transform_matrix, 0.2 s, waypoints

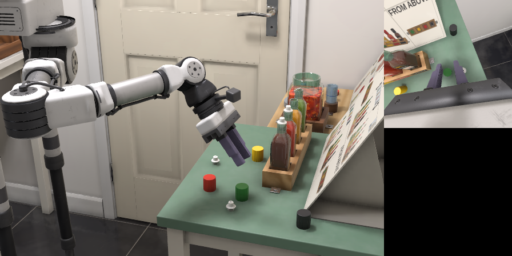R 736 -123 120, 57 -14 -81, -24 -97 0, 28. Base. Camera 892 -1272 712, -21 89 -41, 98 22 -3
matrix: 0.784 -0.236 0.574 0.736 -0.192 -0.972 -0.136 -0.123 0.590 -0.004 -0.807 0.120; gripper: 0.028
base: 0.000 0.000 0.000

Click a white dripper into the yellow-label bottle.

matrix: 0.769 -0.315 0.556 0.719 -0.259 -0.949 -0.180 -0.162 0.584 -0.005 -0.812 0.069
